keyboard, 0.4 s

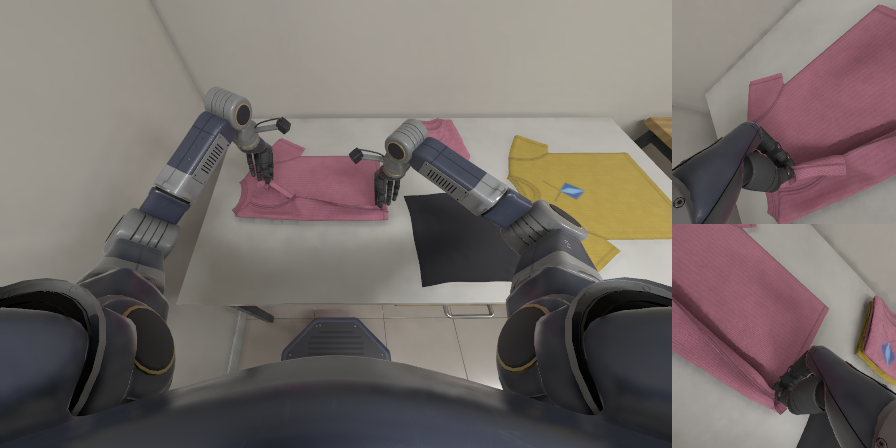R 132 556 394, 0 90 -44, 0 44 90, 0, tips 14 42 124, 21 51 126, 5 50 125, -12 47 122, -28 49 109. L -203 515 453, 0 92 -39, 0 -39 -92, 0, tips 14 -39 125, 21 -49 125, 5 -49 126, -12 -47 122, -28 -49 109. Base. Head 0 60. Camera 1407, 0 87 50, 100 0 0

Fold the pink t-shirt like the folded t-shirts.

R> f5 w10 k6 L> f25 w25 k5 thumb 0 1 0
